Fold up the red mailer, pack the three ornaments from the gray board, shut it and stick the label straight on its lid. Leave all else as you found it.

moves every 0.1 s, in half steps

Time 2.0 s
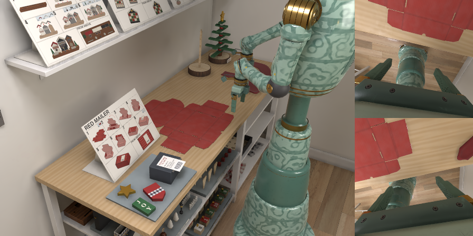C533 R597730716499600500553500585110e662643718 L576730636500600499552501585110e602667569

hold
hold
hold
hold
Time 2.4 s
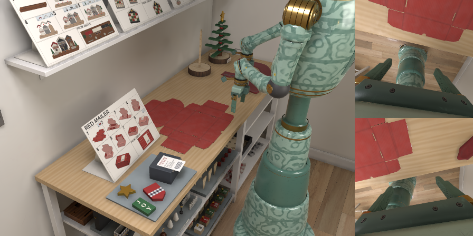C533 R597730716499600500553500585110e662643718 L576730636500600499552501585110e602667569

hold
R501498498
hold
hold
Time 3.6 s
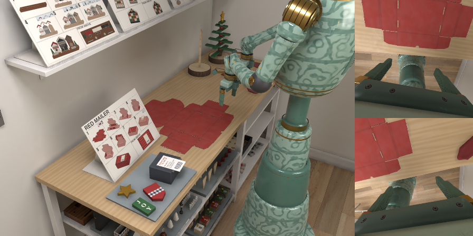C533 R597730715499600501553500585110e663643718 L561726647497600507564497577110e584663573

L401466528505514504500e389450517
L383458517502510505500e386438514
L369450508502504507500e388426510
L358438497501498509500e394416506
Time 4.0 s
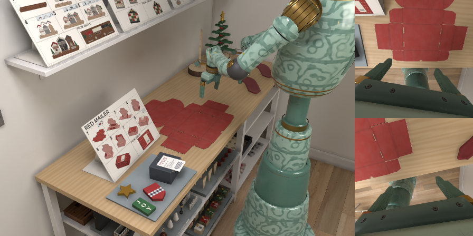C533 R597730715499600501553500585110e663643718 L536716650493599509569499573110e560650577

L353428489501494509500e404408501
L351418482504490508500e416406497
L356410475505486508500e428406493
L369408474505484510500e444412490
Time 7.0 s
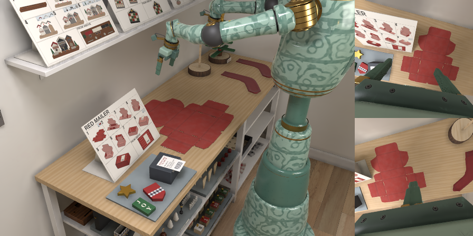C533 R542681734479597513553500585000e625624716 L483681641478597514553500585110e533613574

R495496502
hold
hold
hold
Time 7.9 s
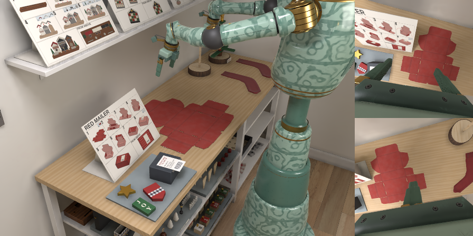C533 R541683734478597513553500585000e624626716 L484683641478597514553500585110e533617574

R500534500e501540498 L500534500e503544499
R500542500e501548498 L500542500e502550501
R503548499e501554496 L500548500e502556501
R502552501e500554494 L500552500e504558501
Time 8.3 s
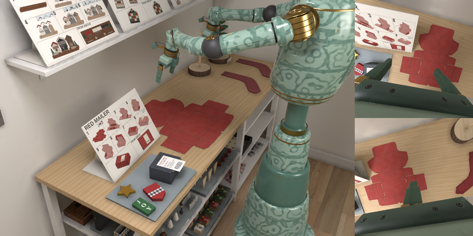C533 R541692734478597513553500585000e624636715 L483692641478597514553500585110e534627574

R500552500e500552494 L502554501e504556501
R501546498e499548497 L502546501e502552501
R501542498e500546500 L500540500e501548498
R500540500e500546500 L501540498e499546497
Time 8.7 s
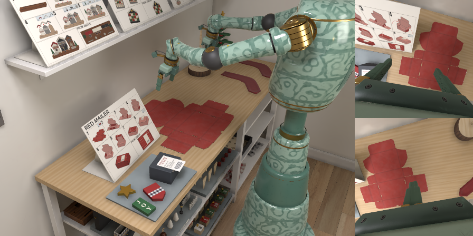C533 R541703734478597513553500585000e624647714 L483703641478597514553500585110e534639574

R500542500e500548500 L503544499e501548498
R501542498e500548500 L503544499e500550500
R501542498e502546501 L502542501e500548500
R500540500e501546503 L500538500e498546499
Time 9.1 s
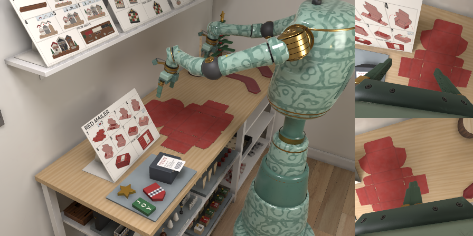C533 R541712734478597513553500585000e624657714 L484712641478597513553500585110e534649574

R502540501e499548502 L500540500e498548499
R502544501e500550500 L501544498e498550499
R501544498e500548500 L501544498e498548499
R501540498e499546502 L500540500e496546499
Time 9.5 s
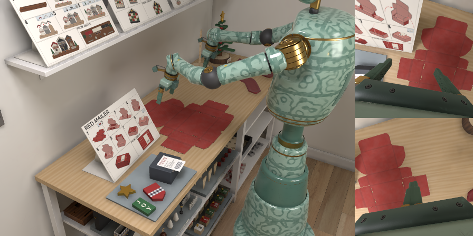C533 R541722734478597513553500585000e624667714 L483722641478597513553500585110e534659573

R500542500e501546503 L502542501e496546499
R502542501e501548503 L503540499e497548497
R502538501e501546503 L501538498e497546497
R503538499e501544504 L501538498e496544499
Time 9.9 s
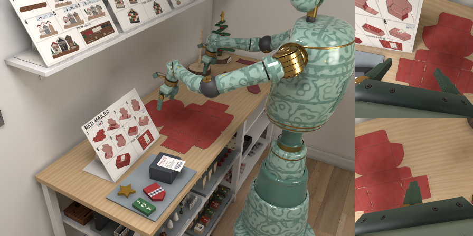C533 R541730734478597513553500585000e624678715 L484729641478597514553500585110e533669573

R500540500e499544502 L500540500e496544499
R500538500e499546504 L500540500e496546499
R500538500e501546504 L500540500e496548499
R500540500e501546504 L501540498e497546497
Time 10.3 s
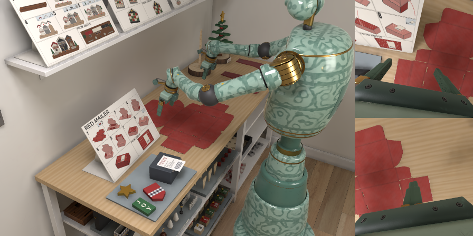C533 R541739734478597513553500585000e624687716 L483739641478597513553500585110e533679572

R503540499e501546504 L503540499e494546498
R503540499e501548504 L502540501e494546498
R500540500e499548504 L500540500e494548498
R500538500e499548504 L500538500e494548498
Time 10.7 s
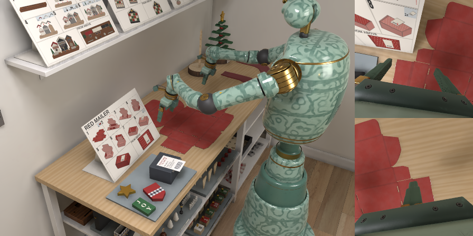C533 R541748734478597513553500585000e624697717 L483748641478597513553500585110e532689572

R500536500e501548504 L500536500e495546496
R501538498e501548504 L501538498e495548496
R503538499e500548506 L503538499e495548496
R500532500e500546506 L500532500e493546495
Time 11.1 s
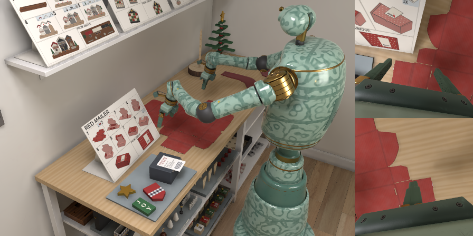C533 R541756734478597514553500585000e625708718 L483757641478597513553500585110e530700571

R500524500e500542506 L500522500e491540497
R500514500e501530504 L502514501e494528498
R502506501 Le500514500
L501500498
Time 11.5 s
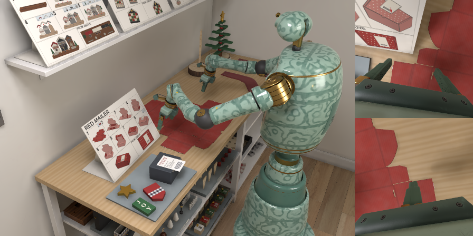C533 R541760734478597513553500585000e624714719 L483760641478597514553500585110e529706570

R503500499
hold
hold
R500506500 L500506500500500500460
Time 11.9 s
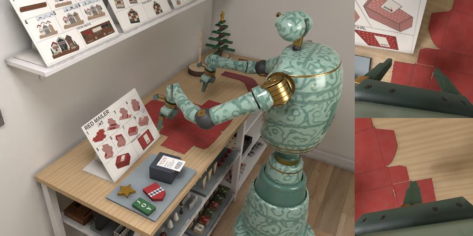C533 R541760734478597513553500585000e624714719 L483760641478597513553500585110e530706570

R495534502 L492534499500498500460
R488564504500502500500 L484564498500498500460
R488578504 L484580498500500500460
R492576504501502503500 L488578498502500501460
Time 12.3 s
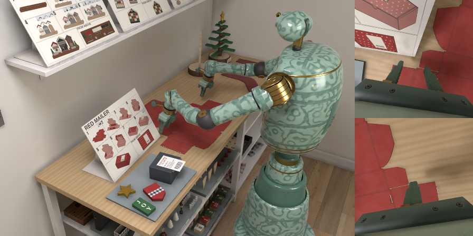C533 R539771735479597513553500585000e622716715 L481771641478597513552500585039e532709574

R497558501 L496562499502500501461
R500540500 L500544500
R501528498 L500530500
R501522498 L500522500
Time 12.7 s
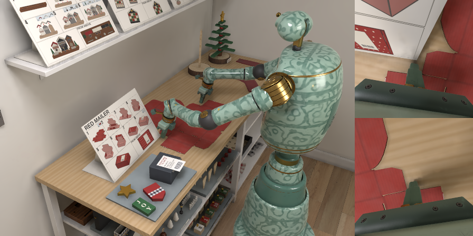C533 R538781735478597514554500584000e621717712 L480782641479597514552499585000e534712578

R500512500 L501512498
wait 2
R498506499
R498508499
hold
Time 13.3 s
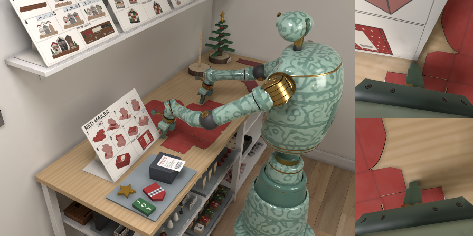C533 R539782735478596514554500584000e620717712 L480782641478596514552499585000e535712578

L501510498498500499500
hold
hold
R499508491 L516508504
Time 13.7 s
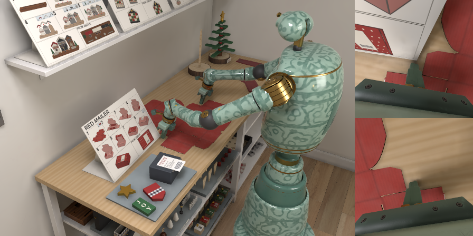C533 R539782735478596514554500584000e620717712 L480782641477596514552500585000e535712578

R503508480 L531506507
R518506468 L548506498
R537506462 L555506484501500496500
R546506466 L557506472
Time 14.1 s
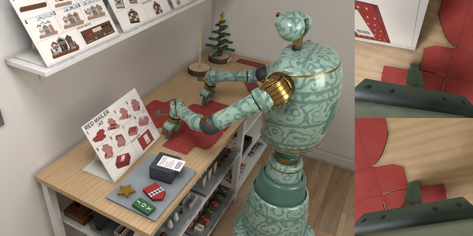C533 R543782731478596515554499584000e625721713 L487782639477596513552501586000e535715572

R547506464 L559506472
R545506463498498499500 L556506474
R545506465 L556506476499500496500
R537506469 L549506482e503504469
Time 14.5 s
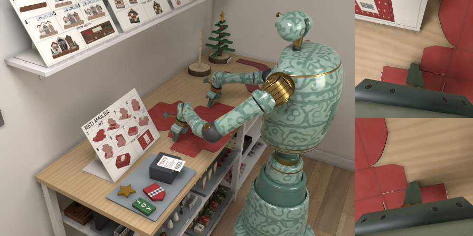C533 R551782725478596515554499584000e635725714 L497782634476596513551501586000e537717561

R529506474 L539506486
R518506481 L528506493
L518506498
R504506489
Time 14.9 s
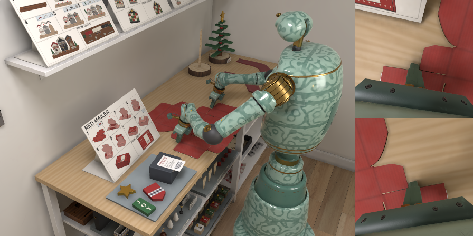C533 R554782724477596516553499585000e639727715 L500782632476596513551501586000e537717558

L509506503
hold
hold
R491502501 L494500506501498496500
R483498511 L482496508
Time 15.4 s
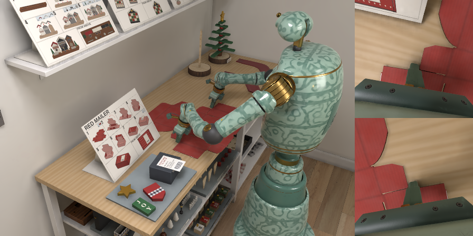C533 R554782724478596514553499585000e638726715 L499782632477596513551500586000e537717558

R472500507 L482498521
R472504494 L492504527
R484502492 L499502519
R491498495 L501496509
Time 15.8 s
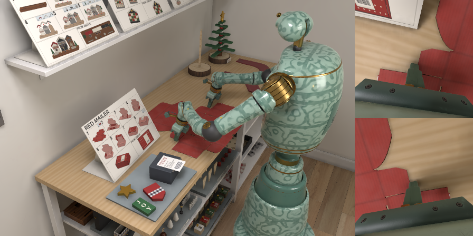C533 R550782724479597515553499585000e634725713 L497782635478597513551500586000e536717563

R492484493 L503484510
R493468489 L507466511
R490452481 L513452517
R489452479 L514452520
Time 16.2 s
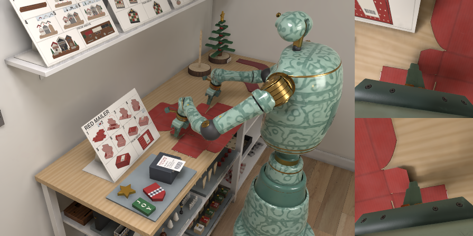C533 R549775723479596515553498585000e633724714 L498775637477597512550501586000e535715563

R499482496494498504500 L504484501506500496500
R512520519489500507500 L490520479508500495500
R515542524487500508500 L486542474513500494500
R509546512486500510500 L493546485515500493500
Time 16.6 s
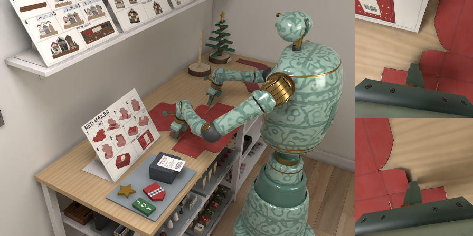C533 R550780726474596508553507585000e636725716 L496779634481596519550493586000e535716559

R499530496485500512500 L503530503516500491500
R492508482483500511500 L511508517519500490500
R487490476476500515500 L514488520524500485500
R489478479470500517500 L511478517530500483500
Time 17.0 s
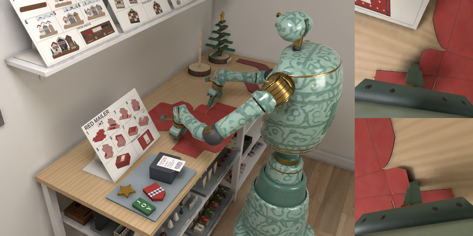C533 R549781724465594494552524582000e639726715 L497780636490594533549476584000e537718556

R486468474470500517500e514496509 L515468524530500483500
R481466470476500515500 L521466531524502485500
R478466462 L525466537513502492500
R476470461500498500500 L524470539500500500500
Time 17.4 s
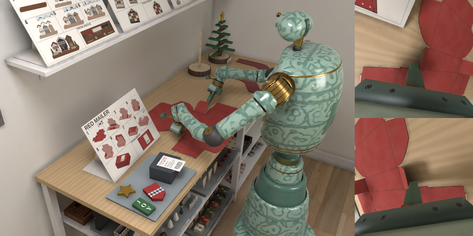C533 R546774718458589482549539578000e641725717 L501773642497589545547461580000e537717554

R477468464513500492500 L521468537487500508500
R479472463522500487500 L523472536479500511500
R478480460527500484500 L524482539473502516500
R475490459530500481500 L525490541468502518500
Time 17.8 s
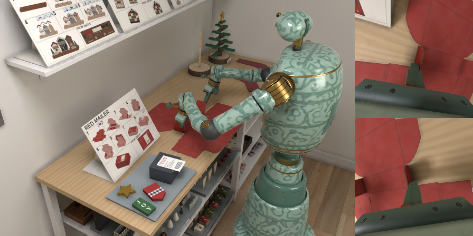C533 R541769710467594497552521583000e632723715 L506769650488595530550479584000e535715563

R475502459533500480500 L525502543467500520500
R475514459532500482500 L525514543470500519500
R479526463521500489500 L523528536481500512500
R483536470 L519536528
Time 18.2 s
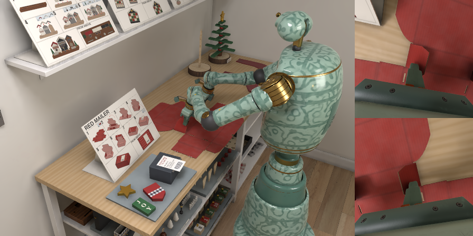C533 R535773702478597514553500585000e620722706 L510773658478597514551499586000e537715579

R490536479 L513536517
R494532487 L509532512500500500500
R496528492 L506528506
R498526495 L505524504
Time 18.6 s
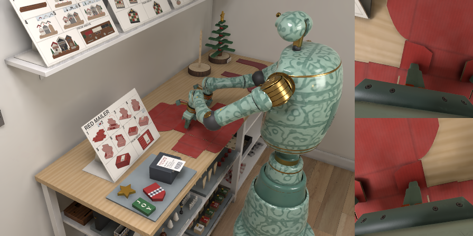C533 R534780700478597514553500585000e618723702 L512780661478597513551500586000e540717584

R501516498 L502514501
R502498501 L498498499
R507464509 L495464492
R513426522 L487424478e470472472
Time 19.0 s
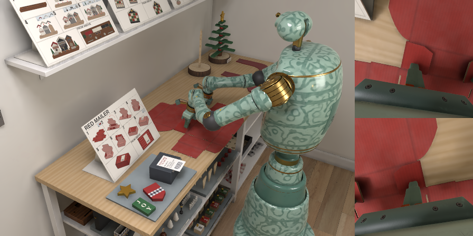C533 R535775701478596514553500585000e618723703 L511775660478597514551500586000e539717583

R523412536 L479412463
R532420546 L474420448
R544438548 L480440437
R558458540 L494458430
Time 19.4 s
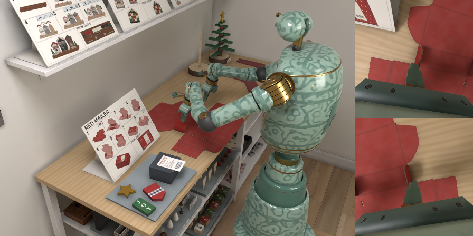C533 R543761710477596514553500585000e624721712 L507760648478596514551499586000e532710572

R577482517 L521482425
R591500495 L547500423
R598512482 L564514423
R600516477 L568518423
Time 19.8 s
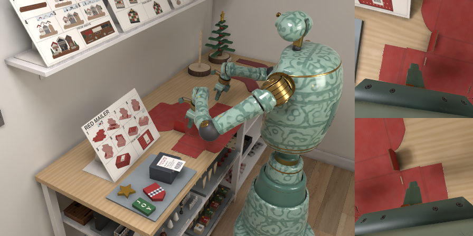C533 R562761708477596514553500585000e640724718 L517761632477596514551500586000e533711555

R601516475 L571518422
R603516476 L571518422
R602518477 L571518422
R600518477 L568518423
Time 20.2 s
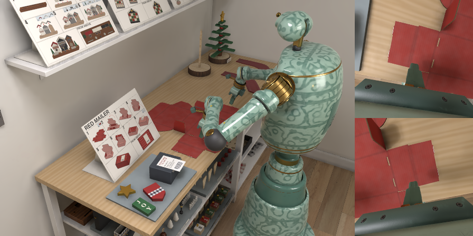C533 R583765703477596514553500585000e659725721 L532765616477596514551500586000e537711539

R594522477 L565522428
R582530479 L557530438
R556548486 L538548459
R528560493 L520562480
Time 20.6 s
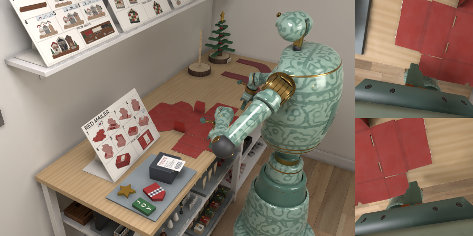C533 R597773699478596514553500585000e675723721 L542773605477596514551500586000e543711527

R510558497 L507558492
R503546499 L501546496
R503534499 L501532498
R502522501 L502522501
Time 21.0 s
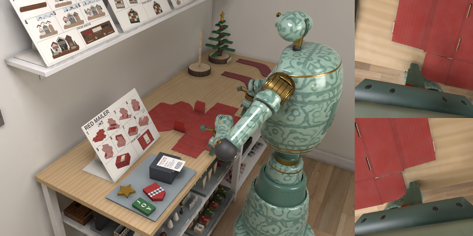C533 R598782699478597514553500585000e677726718 L542782604478597513551500586000e546714527

R502512501 L500512500
L500508500
hold
hold
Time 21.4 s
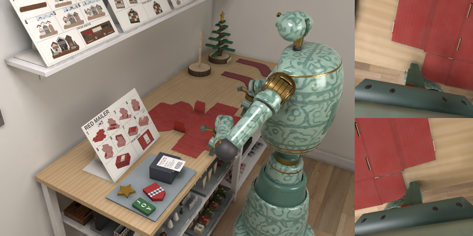C533 R598782699477596514553500585000e677725718 L542782604477596514551500586000e546714527

R489506494 L497506514
R479504488 L497504526
R473504482 L498504533
R476504483 L501502526
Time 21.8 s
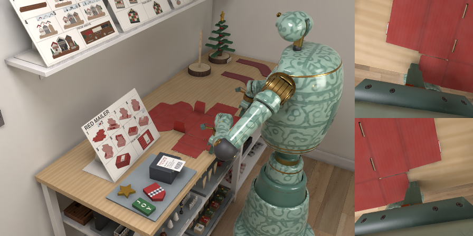C533 R595782697479597515553499585000e674728717 L542782608478597513551500586000e546717530

R488502491 L503500516
R492498493 L502496511
R491484490 L504484512503502499500
R490466486 L507466511
